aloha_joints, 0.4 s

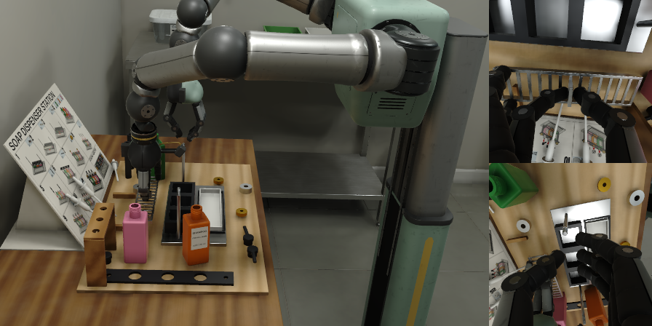R joints 110 25 -114 106 -70 14 -4, 500 -105 196, -2 1 -100, -99 10 2, 14, tips 0 -17 145, 23 15 147, 0 15 147, -23 15 146. L joints 95 11 -115 76 -62 12 66, 589 40 94, 0 -9 -100, 1 100 -9, 3, tips 0 12 145, 23 -77 145, 0 -8 146, -23 -77 145. Torso joints 838. Base. Camera 455 1258 764, -8 -90 -43, -100 6 6
[1.651, 0.196, -2.014, 1.323, -1.090, 0.208, 1.149, 0.02, 0.000, 0.012, 0.145, 0.023, -0.077, 0.145, 0.000, -0.008, 0.146, -0.023, -0.077, 0.145, 1.916, 0.429, -1.986, 1.847, -1.225, 0.244, -0.076, 0.11, 0.000, -0.017, 0.145, 0.023, 0.015, 0.147, 0.000, 0.015, 0.147, -0.023, 0.015, 0.146, 0.838, 0.000, 0.000, 0.000]

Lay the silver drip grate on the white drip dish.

[1.809, 0.275, -1.894, 1.605, -1.220, 0.240, 1.333, 0.00, 0.000, -0.002, 0.139, 0.023, -0.077, 0.145, 0.000, 0.008, 0.138, -0.023, -0.077, 0.145, 1.928, 0.500, -2.070, 1.622, -1.233, 0.297, -0.319, 0.11, 0.000, -0.016, 0.145, 0.023, 0.016, 0.146, 0.000, 0.016, 0.146, -0.023, 0.015, 0.146, 0.835, 0.000, 0.000, 0.000]
